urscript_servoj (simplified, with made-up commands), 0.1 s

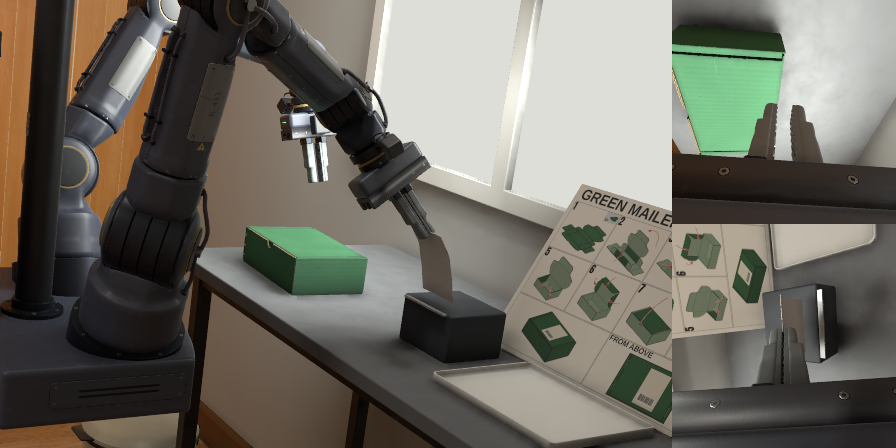R joints -55 9 -40 116 -61 46 -35, 476 -239 192, 56 -33 -76, -81 -2 -59, 0. L joints -7 32 -15 69 5 72 -100, 572 242 172, 12 -26 -96, 99 -2 13, 12. Torso joints 424. Base. Camera -486 -1507 524, 52 82 -21, 85 -51 13
right: servoj([-0.9617, 0.1646, -0.7026, 2.0189, -1.0570, 0.8027, -0.6038])
right: rq_move(254)
left: servoj([-0.1184, 0.5595, -0.2699, 1.2030, 0.0796, 1.2634, -1.7485])
left: rq_move(227)
set_torso([0.424])
set_base([0.000, 0.000, 0.0000])

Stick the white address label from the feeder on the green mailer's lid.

right: servoj([-0.9674, 0.1528, -0.6953, 2.0037, -1.0466, 0.8292, -0.6218])
right: rq_move(255)
set_base([0.000, 0.000, -0.0001])
